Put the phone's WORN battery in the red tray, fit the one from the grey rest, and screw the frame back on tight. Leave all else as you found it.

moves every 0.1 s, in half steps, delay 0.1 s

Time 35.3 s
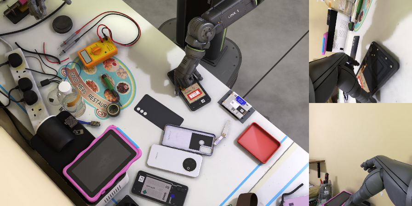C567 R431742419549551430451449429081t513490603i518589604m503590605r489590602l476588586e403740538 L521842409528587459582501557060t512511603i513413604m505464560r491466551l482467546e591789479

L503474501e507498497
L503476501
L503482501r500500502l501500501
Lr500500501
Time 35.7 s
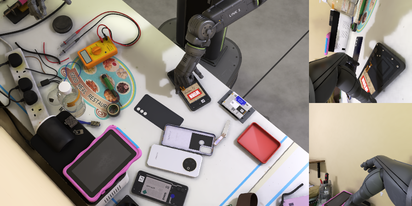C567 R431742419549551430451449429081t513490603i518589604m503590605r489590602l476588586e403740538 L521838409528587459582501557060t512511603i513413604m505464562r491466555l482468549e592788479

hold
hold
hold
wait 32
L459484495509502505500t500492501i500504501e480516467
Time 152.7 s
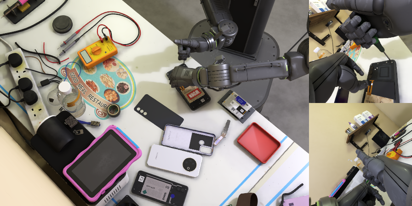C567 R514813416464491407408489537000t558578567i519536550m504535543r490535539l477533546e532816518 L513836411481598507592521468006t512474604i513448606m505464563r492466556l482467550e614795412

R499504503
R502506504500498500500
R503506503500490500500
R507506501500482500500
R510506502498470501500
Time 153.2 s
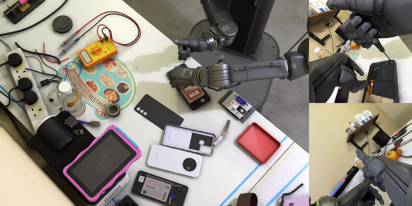C567 R515813416467492406407489534000t558578567i519536550m504535543r490535540l477533546e530816520 L513836411481598507592521468006t512474604i513448606m505464563r492466556l482467550e614795412

R514504503498462501500
R517504504498452501500e418496537
R519504505497444499500e397490534
R523504508497434499500e378482534
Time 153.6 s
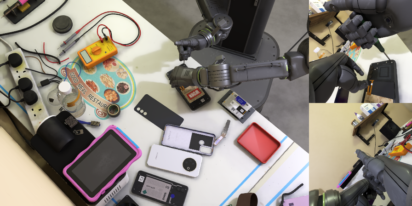C567 R518813416489492401401489512000t558578567i519536550m504535543r490535540l477533546e519816525 L513836411481598507592521468006t512474604i513448606m505464563r492466556l482467550e614795412

R524504511497428499500
R526506515498422501500
R527506517500418500500
R526504520500416500500
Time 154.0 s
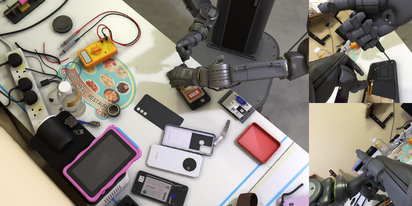C567 R523813417530491405405489471000t558578567i519536550m504535543r490535540l477533546e496810530 L512836411481598507592521468006t512474604i513448606m505464563r492466556l482467550e614795412

R523504523499414498500
R519504525499416498500
R517506525499420498500
R513506525500428500500
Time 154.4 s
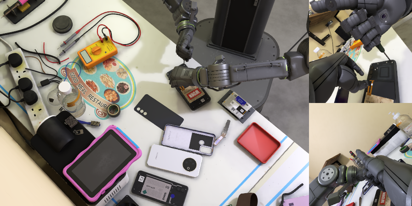C567 R529813421572491431430489429000t558578567i519536550m504535543r490535540l477533546e472799525 L512836411481598507592520468006t512474604i513448606m505464563r492466556l482467550e614795412

R509506522502436499500
R507506521502442499500
R504506520501448497500
R501506519501450497500
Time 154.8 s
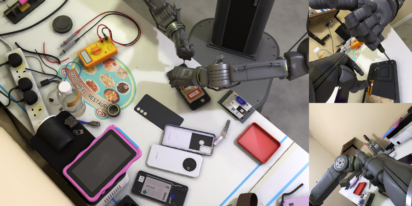C567 R531813426592492462461489409000t558578567i519536550m504535543r490535539l477533546e459788514 L512836411481598507592520468006t512474604i513448606m505464563r492466556l482467550e614795412

R501506519501452497500
R499506518501452497500
R499506518501452497500
R497506519501452497500
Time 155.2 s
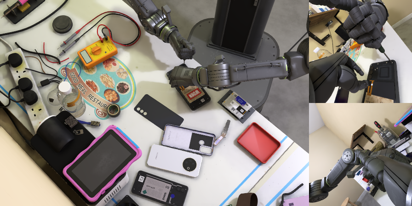C567 R531813429599492488487489401000t558578567i519536550m504535543r490535539l477533546e454781505 L512836411481598507592520468006t512474604i513448606m505464563r492466556l482467550e614795412

R497506519502452499500
R496506517502452499500
R494506518502452499500
R494506516501456497500
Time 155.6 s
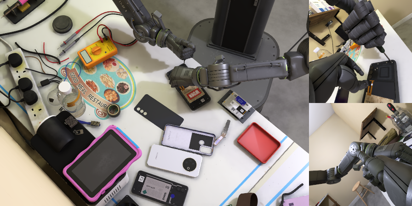C567 R531813433598492516515489402000t558578567i519536550m504535543r490535540l477533546e452778497 L512836411481598507592520468006t512474604i513448606m505464563r492466556l482467550e614795412

R495504513501464497500
R498502510502476499500
R500498506
R502494504
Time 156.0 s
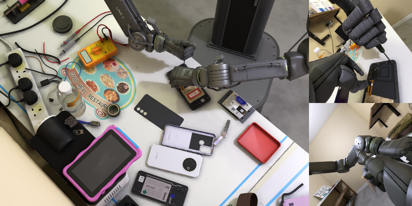C567 R530813435594492534533489406000t558578567i519536550m504535543r490535540l477533546e452777492 L512836411481598507592520468006t512474604i513448606m505464563r492466556l482467550e614795412

R501490502
R503490501501500497500
R503494501
hold
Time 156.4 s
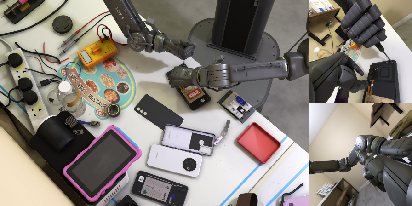C567 R530812435593491535534489407000t558578567i519536550m504535543r490535539l477533546e452776492 L512836411481598507592520468006t512474604i513448606m505464563r492466556l482467550e614795412

hold
R507496486499544498500
R512494471497586499500
R511494463500616500500
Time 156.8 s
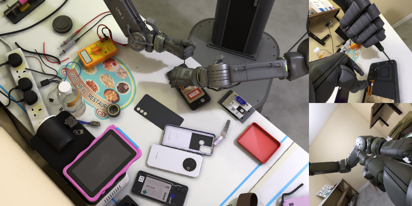C567 R530811433597490523522488403000t558578567i519536550m504535543r490535539l477533546e452778498 L512837411481598507592520468006t512474604i513448606m505464563r492466556l482467550e614795412

R506498463503626501500e559580631
R495502463504628500500e603608637
R487506464504628500500e652628634
R475506467504630500500e694630616
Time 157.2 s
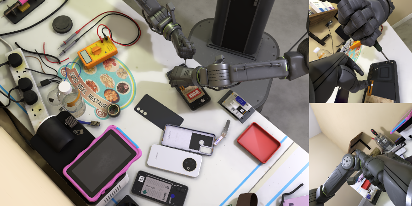C567 R531810424588488453452487413000t558578567i519536550m504535543r490535539l477533546e466794520 L512836411481598507592520468006t512474604i513448606m505464563r492466556l482467550e614795412

R466508471506632500500e722618580
R458508477506634500500e734600536
R455508482506634498500e736578490
R457506490504634498500e726556450
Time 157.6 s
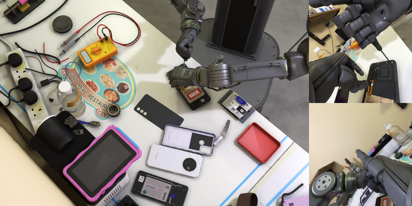C567 R523811417531489406405488470000t558578567i519536550m504535543r490535539l477533546e503813529 L512836411481598507592520468006t512474604i513448606m505464563r492466556l482467550e614795412

R460506497504626498500e710532423
R475504502502590499500e650514433
R488504503501548497500
R497502503
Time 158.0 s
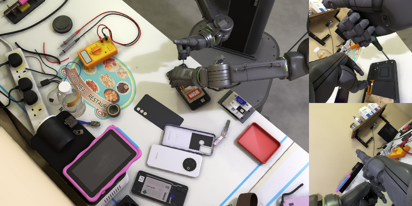C567 R515812416468491406406489533000t558578567i519536550m504535543r490535539l477533546e530817519 L513836411481598507592521468006t512474604i513448606m505464563r492466556l482467550e614795412

R497502503
R499504503
R501504502
hold
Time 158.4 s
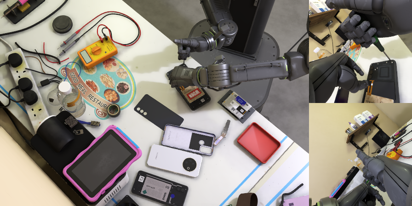C567 R514813416464491407408490537000t558578567i519536550m504535543r490535539l477533546e532817518 L512836411481598507592520468006t512474604i513448606m505464563r492466556l482467550e614795412

R501502502
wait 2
R501504502
R502506504
R503506503500492500500
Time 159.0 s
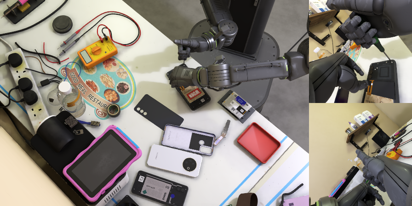C567 R514813416464491407408490537000t558578567i519536550m504535543r490535539l477533546e532816518 L513836411481598507592521468006t512474604i513448606m505464563r492466556l482467550e614795412

R507506501500482500500
R512506502498470501500
R514504503498460501500
R517504504497452499500e418494537
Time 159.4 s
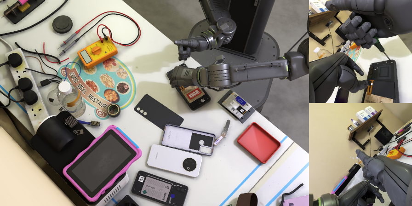C567 R516813416475492404404489526000t558578567i519536550m504535543r490535540l477533546e526816522 L513836411481598507592521468006t512474604i513448606m505464563r492466556l482467550e614795412

R520504507497444499500e397490534
R523506508497434499500
R524506511498428501500
R526506515498422501500
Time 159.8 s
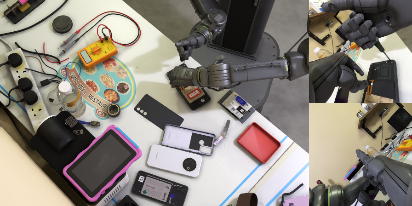C567 R520813416508492401401489493000t558578567i519536550m504535543r490535540l477533546e508814528 L513836411481598507592521468006t512474604i513448606m505464563r492466556l482467550e614795412

R527506517497418499500
R526504520499416498500
R523504523499416498500
R519504525499416498500
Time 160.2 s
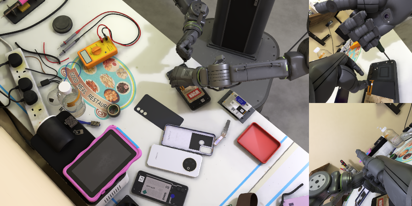C567 R526813419553491415415489448000t558578567i519536550m504535543r490535540l477533546e484805529 L512836411481598507592521468006t512474604i513448606m505464563r492466556l482467550e614795412

R517506525499420498500
R512506523500428500500
R509506522502434499500
R507506521501442497500
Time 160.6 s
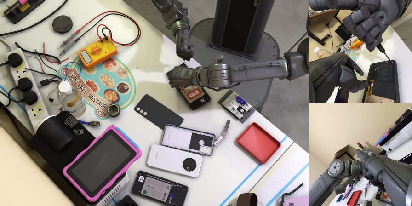C567 R530813424584492447446488416000t558578567i519536550m504535543r490535539l477533546e464793519 L512836411481598507592520468006t512474604i513448606m505464563r492466556l482467550e614795412

R504506520501448497500
R501506519501450497500
R501506519501452497500
R499506518501452497500
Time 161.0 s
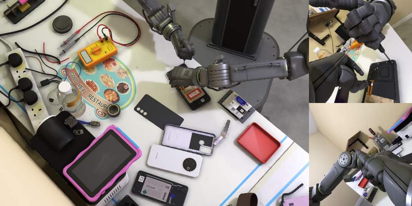C567 R531813427596492475474489404000t558578567i519536550m504535543r490535539l477533546e456784510 L512836411481598507592520468006t512474604i513448606m505464563r492466556l482467550e614795412

R499506518501452497500
R497506519501452497500
R497506519501452497500
R496506517501452497500
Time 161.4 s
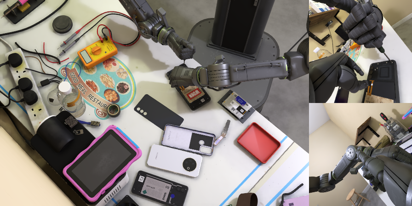C567 R531813431600492502501489401000t558578567i519536550m504535543r490535539l477533546e452779501 L512836411481598507592520468006t512474604i513448606m505464563r492466556l482467550e614795412

R494506518502452499500
R494506516502456499500
R495506513502464499500
R497502508501476497500
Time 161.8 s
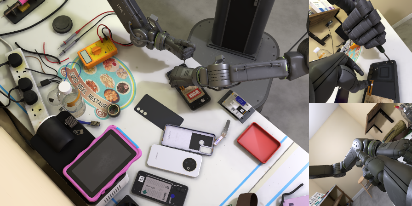C567 R530813435596492528527489404000t558578567i519536550m504535543r490535540l477533546e452777494 L512836411481598507592520468006t512474604i513448606m505464563r492466556l482467550e614795412

R500498506
R502494504
R501492502
R503492501
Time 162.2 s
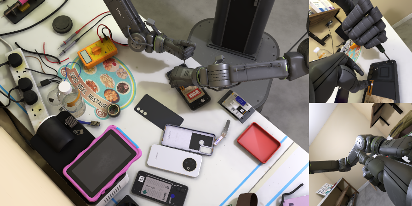C567 R530813435593491535534489407000t558578567i519536550m504535543r490535539l477533546e452777492 L512837411481598507592520468006t512474604i513448606m505464563r492466556l482467550e614795412

hold
hold
R503498501
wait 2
R507496491500536500500
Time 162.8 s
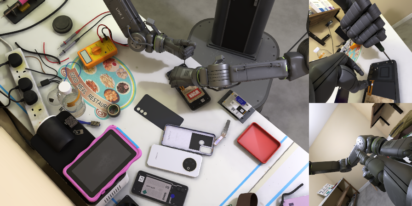C567 R530812435593491535534489407000t558578567i519536550m504535543r490535539l477533546e452776492 L512836411481598507592520468006t512474604i513448606m505464563r492466556l482467550e614795412

R510494478500572500500
R509494470500598500500
R507498469501606502500
R501502467503606501500e562578613
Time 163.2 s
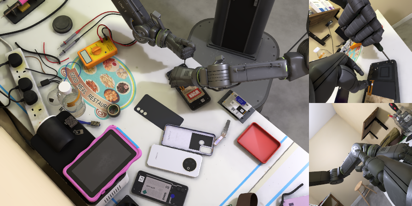C567 R531811430599490496495488401000t558578567i519536550m504535543r490535539l477533546e454782507 L512836411481598507592520468006t512474604i513448606m505464563r492466556l482467550e614795412

R497504467504606500500e596598614
R489506468504608498500e631610610
R482508473504604500500
R482510484504576500500
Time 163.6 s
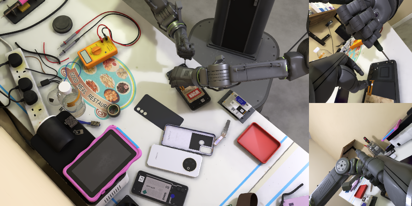C567 R530811422579489439438488422000t558578567i519536550m504535543r490535539l477533546e473799524 L512836411481598507592520468006t512474604i513448606m505464563r492466556l482467550e614795412

R488510492503542501500
R497508497
R500506500500506500500
R501504502
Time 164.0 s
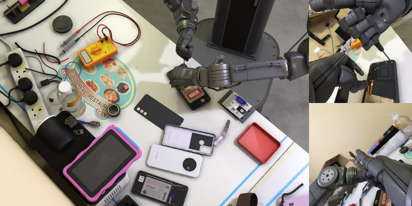C567 R527812420561491421421489440000t558578567i519536550m504535543r490535539l477533546e482804528 L512836411481598507592520468006t512474604i513448606m505464563r492466556l482467550e614795412

R501504502
hold
R503502501
hold
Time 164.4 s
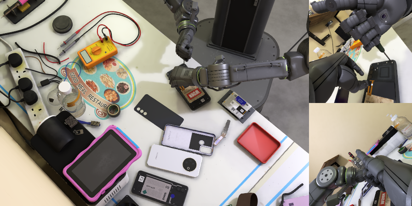C567 R527813420560491421420489441000t558578567i519536550m504535543r490535539l477533546e482804528 L512836411481598507592520468006t512474604i513448606m505464563r492466556l482467550e614795412

hold
R501504502
R500506504500498500500
R502506506500490500500
R505506507499482498500
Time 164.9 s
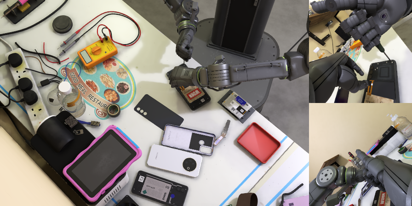C567 R527813420561491421421489440000t558578567i519536550m504535543r490535540l477533546e481803528 L512836411481598507592521468006t512474604i513448606m505464563r492466556l482467550e614795412

R506506510499470498500
R507504512499462498500
R509504516499456498500
R507504517499452498500
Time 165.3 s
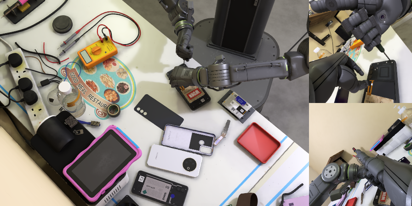C567 R529813422574492433432489427000t558578567i519536550m504535543r490535540l477533546e472798524 L512836411481598507592520468006t512474604i513448606m505464563r492466556l482467550e614795412

R508506518499450498500
R505506517501450497500
R505506517501450497500
R503504518501452497500
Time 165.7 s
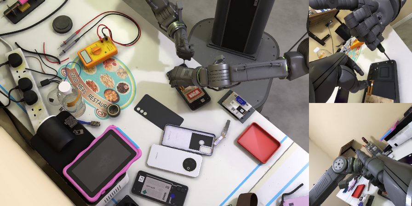C567 R531813425590491456456489411000t558578567i519536550m504535543r490535539l477533546e461789516 L512836411481598507592520468006t512474604i513448606m505464563r492466556l482467550e614795412

R501506519501452497500
R501506519501452497500
R499506518501452497500
R499506518501452497500
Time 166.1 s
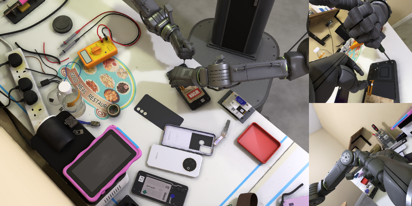C567 R531813429598492483482489402000t558578567i519536550m504535543r490535539l477533546e454782507 L512836411481598507592520468006t512474604i513448606m505464563r492466556l482467550e614795412

R496506517501454497500
R496506517502454499500
R496506517502452499500
R494506516501454497500
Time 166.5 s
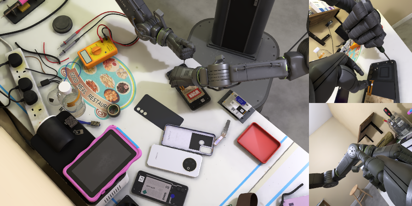C567 R531813432599492509508489401000t558578567i519536550m504535543r490535539l477533546e452778499 L512836411481598507592520468006t512474604i513448606m505464563r492466556l482467550e614795412

R493506514501458497500
R494506511502464499500
R497502508502476499500
R500498504
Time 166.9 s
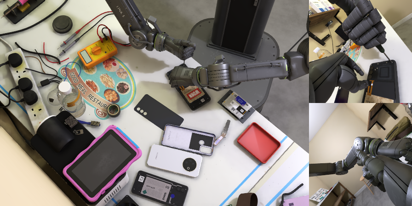C567 R530813435594493532531489406000t558578567i519536550m504535543r490535539l477533546e452777493 L512836411481598507592520468006t512474604i513448606m505464563r492466556l482467550e614795412

R502494504
R501492502
R501492502
hold
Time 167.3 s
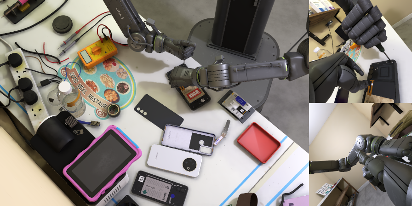C567 R530812435593492535534489407000t558578567i519536550m504535543r490535539l477533546e452776492 L512836411481598507592520468006t512474604i513448606m505464563r492466556l482467550e614795412

hold
R503498501
hold
hold
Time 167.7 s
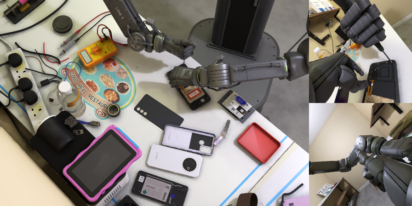C567 R530812435593491535534489407000t558578567i519536550m504535543r490535539l477533546e452776492 L512836411481598507592520468006t512474604i513448606m505464563r492466556l482467550e614795412

hold
hold
R503490501 L481500501517488495500
R498480501500502500500 L458500504537476489500
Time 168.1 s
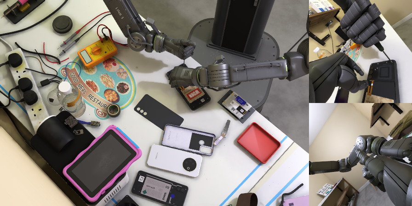C567 R530812435593491535534489407000t558578567i519536550m504535543r490535539l477533546e451776492 L512836411481598507593520468006t512474604i513448606m505464563r492466556l482467550e613795412

R481478497500510500500 L442498507549466484500
R458484492500522500500 L438498508551464483500
R438490487500534500500 L438498508551462483500
R423496482500542500500 L440500508553462482500
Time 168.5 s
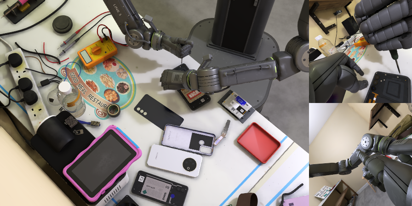C567 R525809434596491528527489404000t558578567i519536550m504535543r490535539l477533546e449773497 L503837413487594532598517492006t512474604i513448606m505464563r492466556l482467550e601795415

R415498479500546500500 L440500508553462482500e427482513
R411500479500546500500 L443502509551464483500e431474507
R409500480500548500500 L453510513538472488500e447474503
R413500480500544500500 L467518520525480492500e461482505
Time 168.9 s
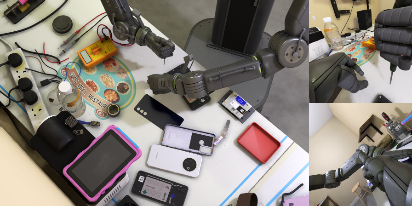C567 R510809430600491502501489401000t558578567i519536550m504535543r490535539l477533546e448769506 L492837415487581557598504517006t512474604i513448606m505464563r492466556l482467550e589791417

R443506478500532500500 L480526526e476492506
R477514477 L490528528504494498500e483498505
R501520476 L497526523e491500504
R507520475 L500522515e489498505
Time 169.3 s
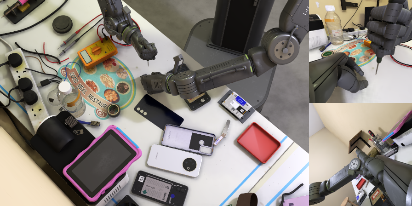C567 R501810425598491484484489402000t558578567i519536550m504535543r490535539l477533546e448770507 L488841419485577562597500524006t512474604i513448606m505464563r492466556l482467550e587790417

R507520480 L501512508500500500500e491498504
R507518486 L502504504e493498503
Le494500502
hold
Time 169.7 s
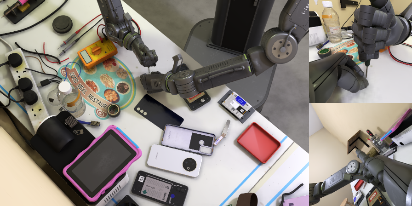C567 R502814422598491484483489402000t558578567i519536550m504535543r490535539l477533546e450773504 L488843420485577562597500524006t513474604i513448605m505464563r492466556l482467550e586790418

Lt499499500
hold
Li500499500
hold
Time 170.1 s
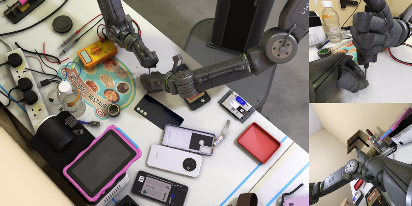C567 R502814422598491484483490402000t558578567i519536550m504535543r490535539l477533546e450773504 L488843420485577562597500524005t513474604i513448605m505464563r492466556l482467550e586790418

hold
hold
hold
R501498497
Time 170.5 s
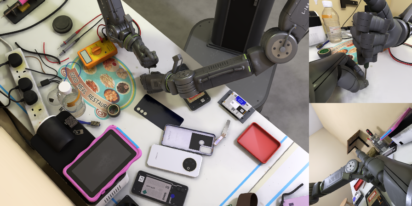C567 R502814422598491484483490402000t558578567i519536550m504535543r490535539l477533546e450773504 L488843420485577562597500524005t513474604i513448605m505464563r492466556l482467550e586790418

R498496496 Lt498500500
Li499499500
hold
hold
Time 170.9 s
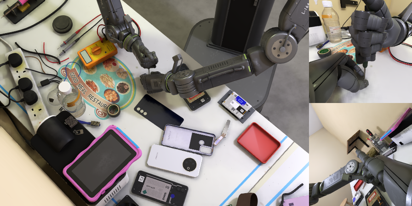C567 R501814421598491484483490402000t558578567i519536550m504535543r490535539l477533546e449773504 L488843420485577562597500524005t513474604i513448605m505464563r492466556l482467550e586790418

R503498501
Lt498499500
Lt499496500i500504500
hold
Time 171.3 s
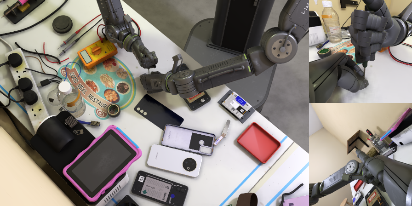C567 R501814421598491484483490402000t558578567i519536550m504535543r490535539l477533546e449773504 L488843420485577562597500524005t513473604i513448605m505464563r492466556l482467550e586790418

Lt499495500i500505500
Lt499495500i501505500
Lt499495500i501505500
Lt499494500i501505500
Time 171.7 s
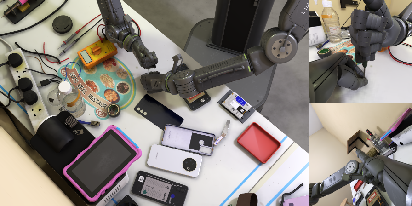C567 R501814421598491484483490402000t558578567i519536550m504535543r490535539l477533546e449773504 L488843420485577562597500524000t514469605i514454606m505464563r492466556l482467550e586790418

Lt499497499i500502499
Lt499494498i501505498m500500498r500500498l500500498
Lt499495497m500500497
Lt499493498i501506499r500500497l501500498
